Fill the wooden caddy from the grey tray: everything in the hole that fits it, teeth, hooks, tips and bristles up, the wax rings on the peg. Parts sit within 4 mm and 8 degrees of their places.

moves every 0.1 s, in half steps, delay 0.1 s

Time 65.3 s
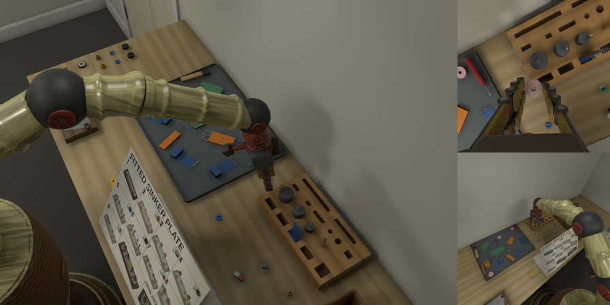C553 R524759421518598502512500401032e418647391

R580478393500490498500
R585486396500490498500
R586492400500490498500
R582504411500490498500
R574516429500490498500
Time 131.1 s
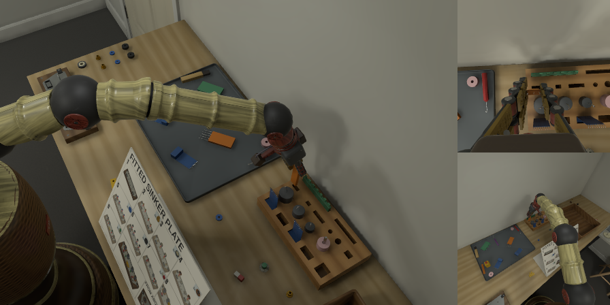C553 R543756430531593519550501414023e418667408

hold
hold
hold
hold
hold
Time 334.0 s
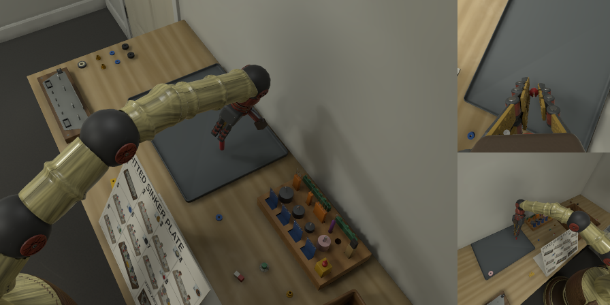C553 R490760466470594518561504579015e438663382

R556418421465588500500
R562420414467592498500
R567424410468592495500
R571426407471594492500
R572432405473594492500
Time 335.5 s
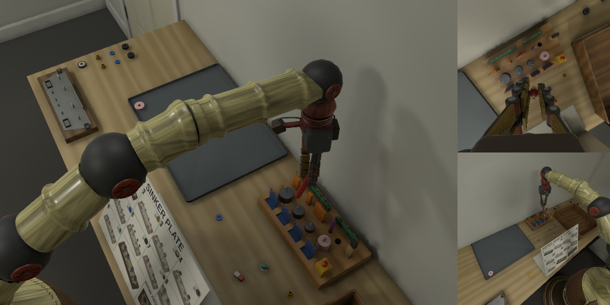C553 R546721399507599486497486401015e448651358

R574572446494592466500
R566590464496588466500
R557602479496580466500
R543608490498560474500
R528604498500538482500
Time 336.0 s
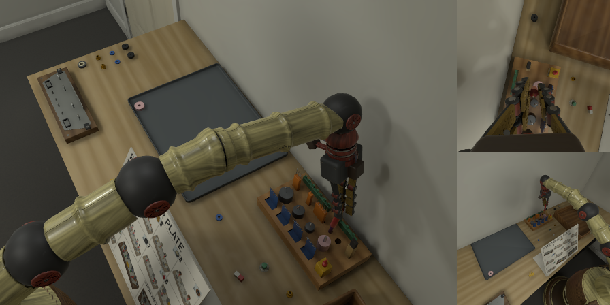C553 R565740388517595472425494434015e459670360

R514576499500518490500
R501548498
R495520497
hold
hold
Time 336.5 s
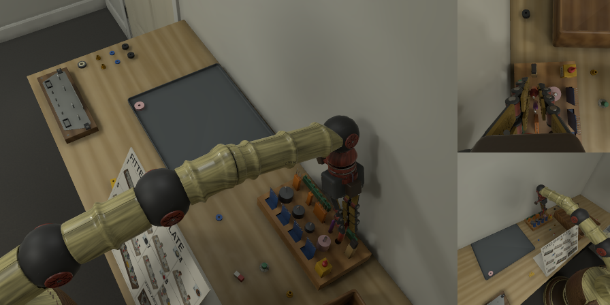C553 R569758388519593468414500448015e462682362

R495500497
hold
R495500497504500501500
R493502497
R493508496504498501500
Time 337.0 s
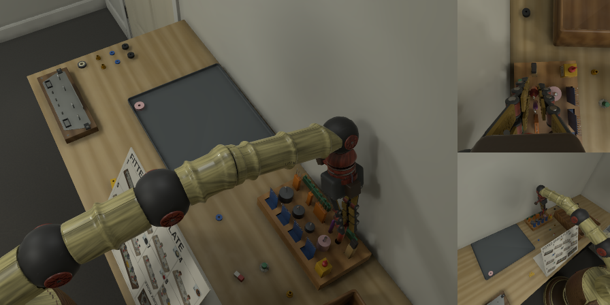C553 R570758388519593469414500448015e462682362

R493514496504498501500
R495512495
R495506497
R495502497
hold
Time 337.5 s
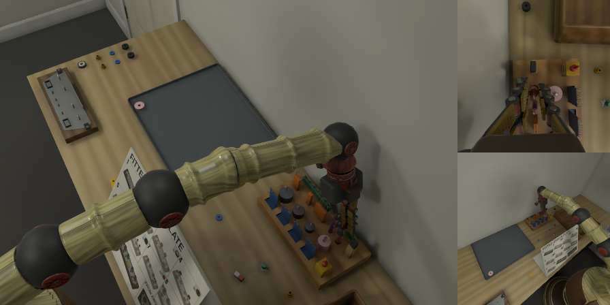C553 R569761388518594472415501448015e462681361

R495502497
hold
R495496497
R495504497
R495514497
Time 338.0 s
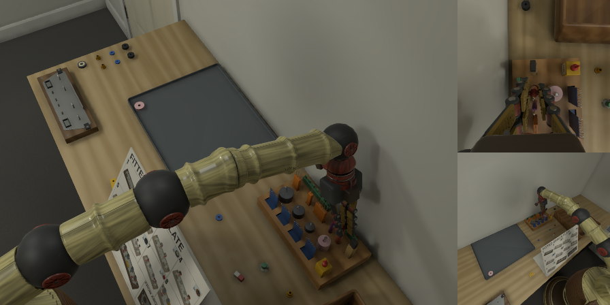C553 R569762388518594472415501448015e462681361

R495520497
R497516497500500500510
R497506497500500500509
hold
hold
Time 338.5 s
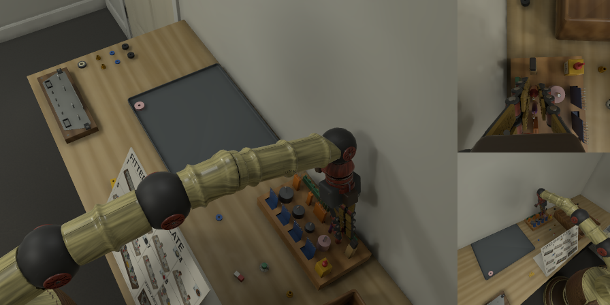C553 R569766388518594471415500448015e463683361

hold
hold
hold
hold
hold
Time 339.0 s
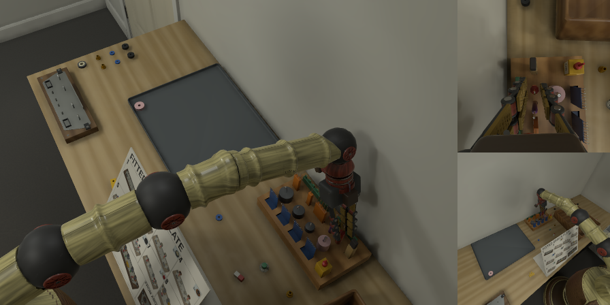C553 R569766388518594472415501448024e463683361

R495480497
R493460497500500500521
R490426502
R483404508
R463394525
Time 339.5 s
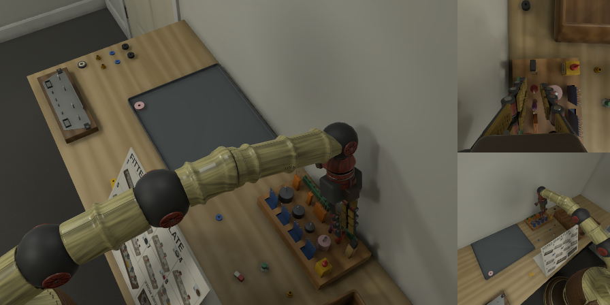C553 R569759388518594471415500448024e462680361

R438408543
R416428563500496500500
R402450574500492502500
R396470582503486505500
R394482582504480507500
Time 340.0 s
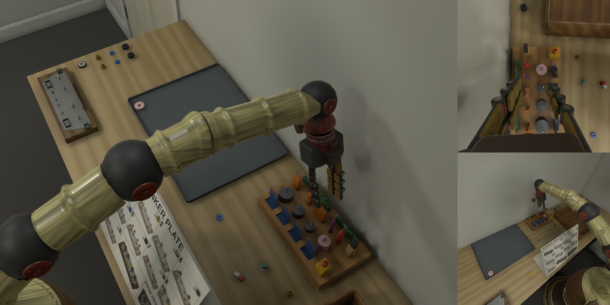C553 R553739401519594472416501445045e450660365

R394490582504476509500
R394494584504474509500
R394500584506474507500
R392504585506476507500
R392506583504476509500
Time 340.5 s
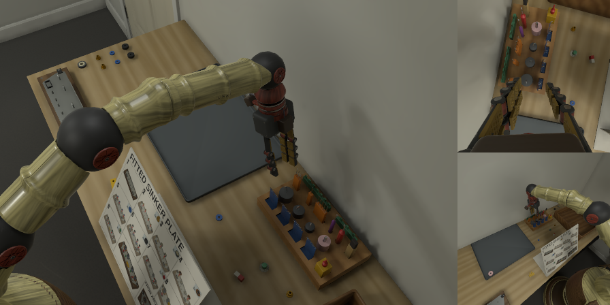C553 R526737423519596479430499429045e434647371

R394508584504474509500
R394514584504474507500
R394516584504476507500
R394516584504476507500
R396518582504476509500
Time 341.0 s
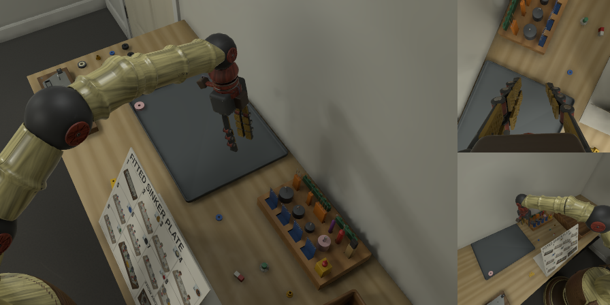C553 R499741446517597486447497415045e421643378

R396520582504476509500
R396524582504476507500
R396526582504474507500
R396528582504474507500
R398528581504476507500
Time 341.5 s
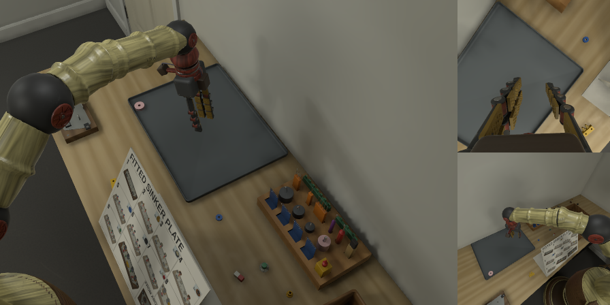C553 R472747468514599491467496406045e411645387

R398530581504476507500
R398534581504476509500
R398536581504474509500
R399540579504474507500
R401542578504474507500
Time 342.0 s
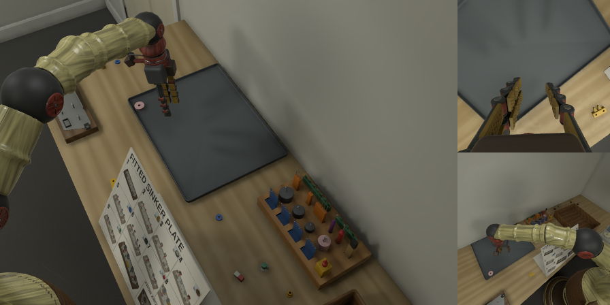C553 R446756489509600496489497401045e402654399

R403548576504474507500
R406554573504472509500
R418564564504472509500
R434564552504474507500
R456552533503480505500
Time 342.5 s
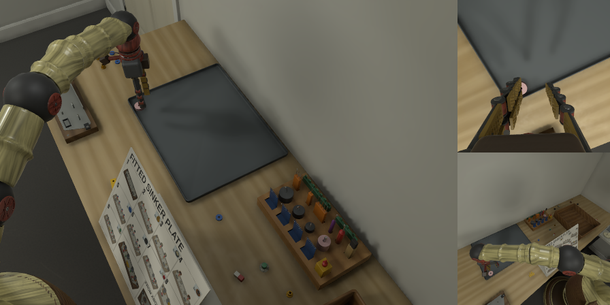C553 R422770509503600498514498401045e393670412

R477534516505488503500
R493512504505494503500
R498500499
hold
hold
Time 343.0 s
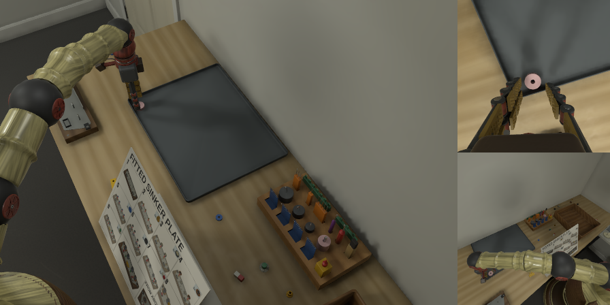C553 R416779514500600500524500403045e391678415

hold
hold
R499496496
R501498496
hold
hold
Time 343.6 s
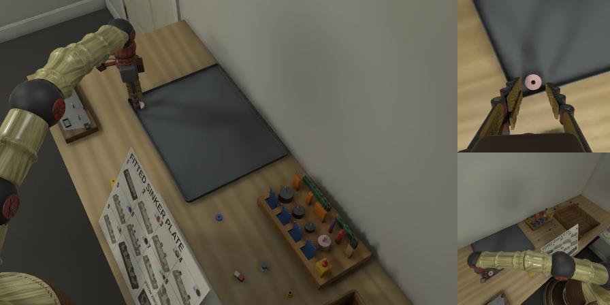C553 R416779514500600500524501403045e392678415

hold
R500502498
R501510498
R504520499
R504522499
R501518498
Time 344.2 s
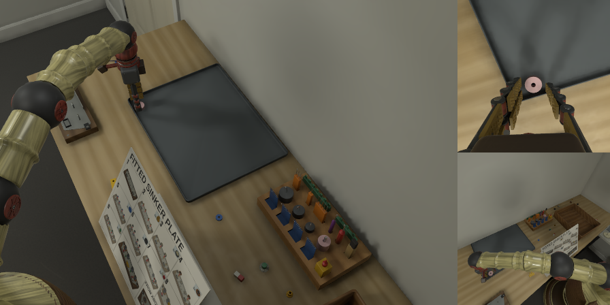C553 R417782514500600500524500403045e392680416

R499510496
R497504495
hold
hold
R499498496500500500490
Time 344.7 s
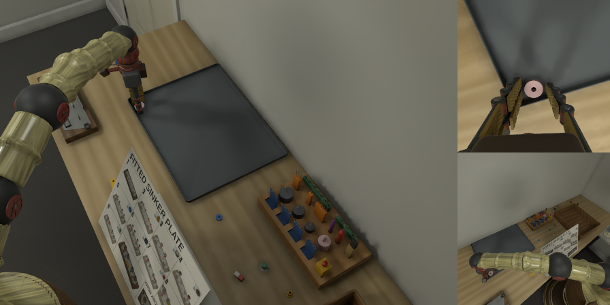C553 R417785515500600500524501403045e392682417

R499498496500500500490
R499498496500500500490
hold
hold
R497498497500500500478
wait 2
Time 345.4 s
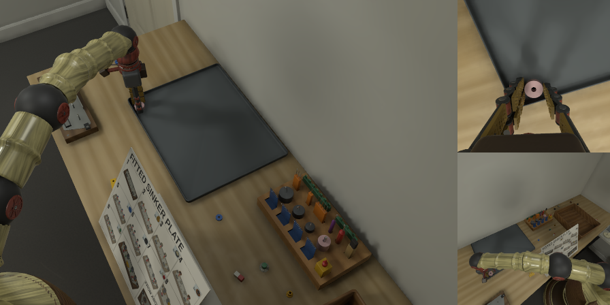C553 R417785515500600500524501403035e392682417

hold
hold
hold
R499498496
hold
hold
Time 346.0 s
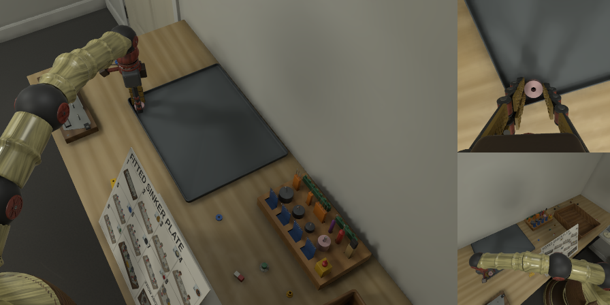C553 R417785515500600500524501403032e392683417

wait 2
R502488491
R509476486
R530460468
R550450449
R570450430500500500500
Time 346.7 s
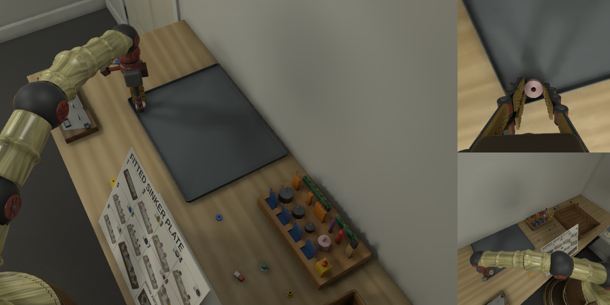C553 R420782512500600500524500403032e394678415

R582454419
R590462411
R592466411
R590468411498498499500
R590468411
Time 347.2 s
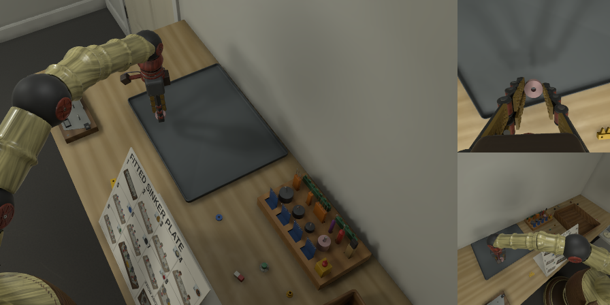C553 R441772492499600501524501403032e404660402

R592466411
R592468411
R592470411
R592472411
R592472411
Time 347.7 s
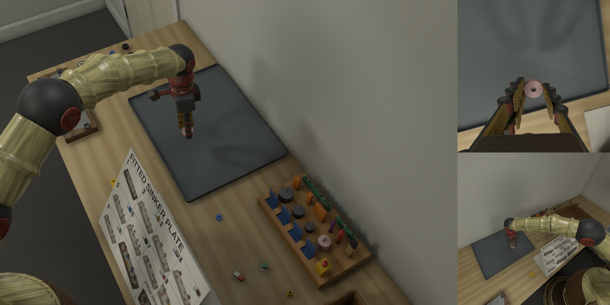C553 R465765470500600501525501403032e414650389

R590474409
R592474411500498500500
R592476411
R592478411
R592478409
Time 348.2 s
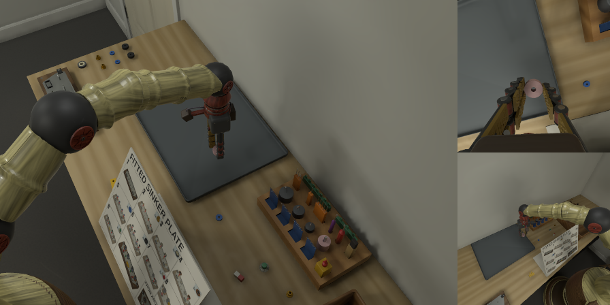C553 R490760448499600501526501403032e425646376

R592478411
R594480410
R594482410
R592484409
R592486409
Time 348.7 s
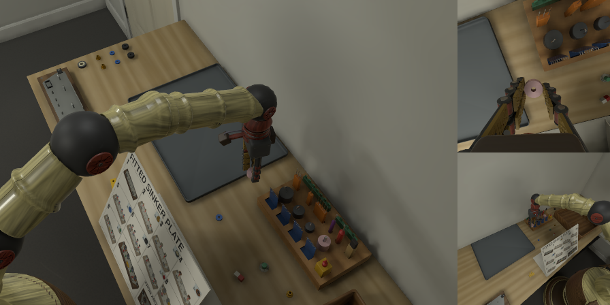C553 R514755425499600501526501403032e436647365

R594488408500498498500
R594490408
R594496410
R592500411
R588510412
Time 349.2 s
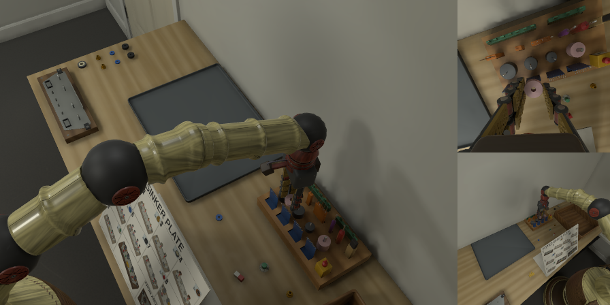C553 R539753402499600501527501404032e449653356

R580520422
R565532434
R541532456
R521524475
R504508493
